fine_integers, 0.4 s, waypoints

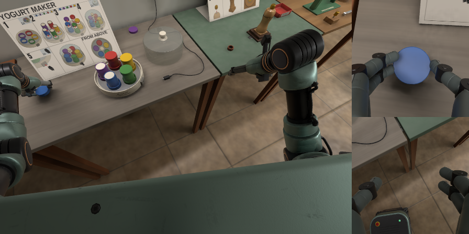R 492 -308 207, 53 -6 -84, -11 -99 0, 86, tips 0 -52 146, 12 51 147, -12 51 147. L 656 580 36, 43 26 -86, 39 -92 -8, 48, tips 0 37 146, 12 -24 146, -12 -31 147. Base. Camera 118 -7 638, 46 -6 -89, -12 -99 0
49176,-30835,20731,29827,-1596,8707,8598,0,-5217,14556,1152,5082,14677,-1152,5099,14676,65570,58017,3552,-28150,-5460,-7291,4777,0,3730,14561,1151,-2438,14634,-1152,-3077,14682,0,0,0

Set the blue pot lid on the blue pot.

49125,-30866,20752,29829,-1597,8718,8634,0,-5259,14538,1151,5088,14666,-1151,5134,14674,64917,44155,11543,-29202,-1847,-7750,3332,0,2504,14362,1152,-1645,14433,-1151,-1875,14422,0,3,-2
